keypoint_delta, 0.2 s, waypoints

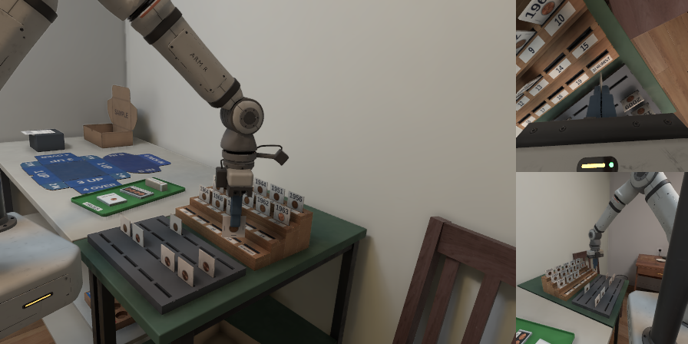R -25 316 700, 0 100 0, 16 0 -99, 0. Base. Camera 1238, 2 28 96, 100 -8 0

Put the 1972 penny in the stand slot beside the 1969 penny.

R512499538489501487509501511 B500500501
